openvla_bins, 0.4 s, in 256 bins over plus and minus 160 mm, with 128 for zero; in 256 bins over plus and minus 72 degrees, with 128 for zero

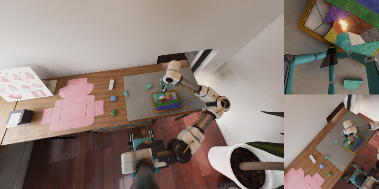R 208 -62 893, 0 39 92, -98 17 -7, 28, tips 0 -23 198, 16 10 198, -16 10 198. Base. Camera 1724, 0 -40 -92

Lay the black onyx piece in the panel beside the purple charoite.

183 173 124 127 106 77 19 128 128 128 129 128 128 127 127 129 128 128 128
